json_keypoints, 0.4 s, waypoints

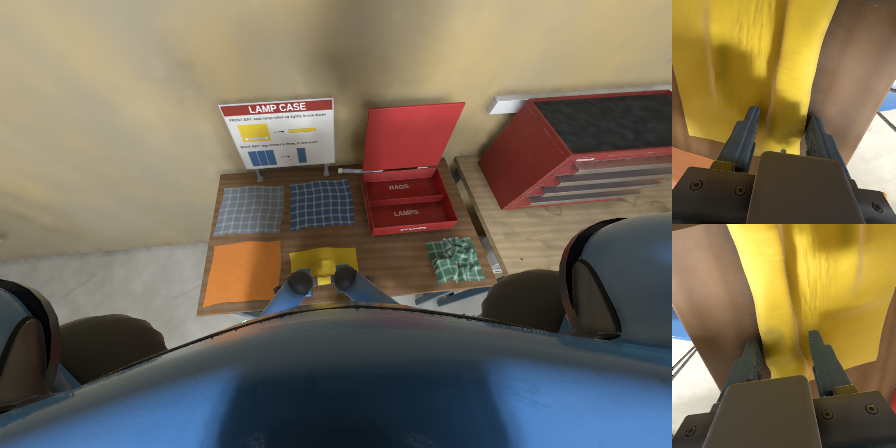R 304 -53 22, 23 0 -97, 97 0 23, 52. L 303 87 23, 23 0 -97, -97 0 -23, 52. Base. Head -6 63. Camera 93 -6 920, 45 -5 -89, -10 -99 0
{"right": {"points": [276.3, -52.6, 138.9, 269.3, -53.0, 13.8, 339.2, -52.9, 30.6]}, "left": {"points": [275.0, 86.8, 139.4, 268.3, 86.7, 14.4, 337.9, 86.8, 31.1]}, "base": [0.0, 0.0, 0.000], "head": [-0.102, 1.098]}

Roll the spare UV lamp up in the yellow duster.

{"right": {"points": [270.7, -52.4, 136.4, 277.3, -52.6, 13.3, 331.7, -52.4, 29.3]}, "left": {"points": [269.8, 86.4, 136.1, 277.4, 86.6, 13.2, 330.0, 86.6, 28.8]}, "base": [0.1, 0.0, 0.000]}
